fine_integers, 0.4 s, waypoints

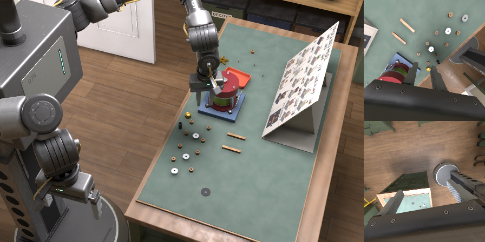R 440 -372 458, 0 0 -100, -99 -10 0, 110. L 530 296 186, 0 -1 -100, -88 -48 0, 33. Base. Camera 868 -813 1418, -23 61 -76, 93 37 2
44024,-37191,45804,23336,-21027,17,11000,52954,29646,18559,27028,-15968,103,3281,0,0,0

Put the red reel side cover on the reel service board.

44045,-37117,45806,23333,-21018,33,11000,55125,45815,21663,24252,-19967,25,3281,-2,0,-1
